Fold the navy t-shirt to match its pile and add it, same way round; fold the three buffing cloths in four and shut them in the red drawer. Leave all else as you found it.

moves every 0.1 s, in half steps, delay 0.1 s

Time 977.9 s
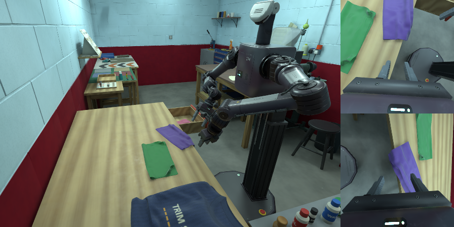C525 R542643519448581473419443486074e575595621 L543646465475587542586500551038e612552393

R500524487507526522506 L521500489516496510496
R506532479506524524500 L526500488517496511500
R508534473508524524506 L528500489517498511500
R507540469508526524500 L529502491516498510500
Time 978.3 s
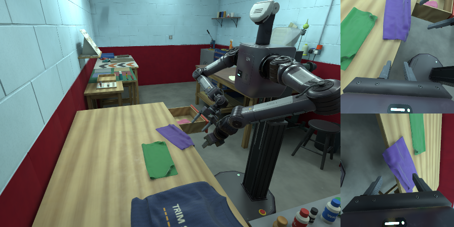C525 R542648515431571487429430497085e555586605 L547646462468580551585501553034e624551392

R509546465506526524505 L529504491516496510495
R507548462506526524500 L530504494516496510500
R508550460506524524503 L528504493516498510500
R507548462505520521500 L525506494514498509500
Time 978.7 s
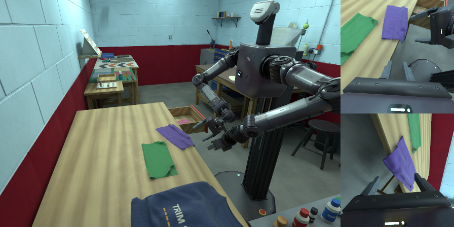C525 R543658507418557506443418506096e554593580 L553647460461571559584500555029e633549392

R503540467503518516500 L520506497512498507500
R501528479502514511500 L515504499509498505500
R502518488502508507500 L512502502505498504500
R502510494 L508500503
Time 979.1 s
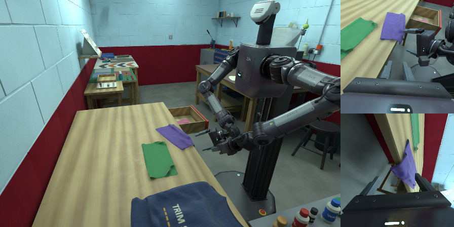C525 R543667500413545520456411510099e562599563 L558648459456563565583500556029e636548392

hold
R501500503500500500500
hold
R502498501
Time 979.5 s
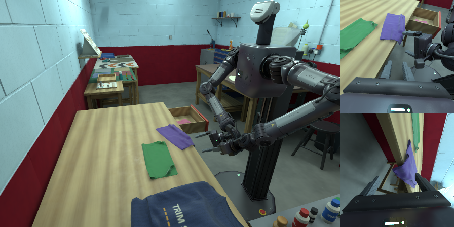C525 R543668499413544522458410510099e563600561 L559648459456562565583500556029e637548392

hold
hold
L501498504
hold
hold
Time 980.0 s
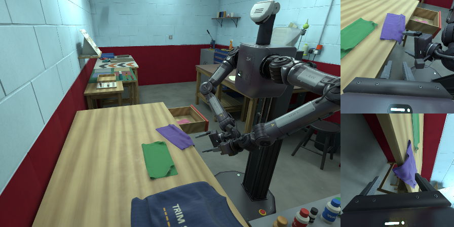C525 R543668499413544522457410510099e563600560 L559648459456562565583500556029e637548392

R499498502
R494500504
R485500505
R472500507
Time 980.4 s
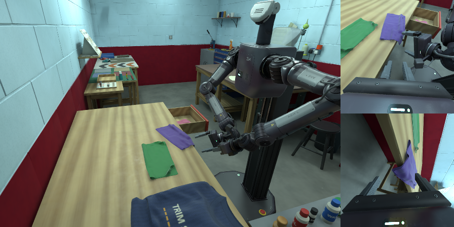C525 R542668499413544522457410510099e563599561 L558648459456562565583500556029e637548392

R462502510
R457502512
R457502512
R458500510
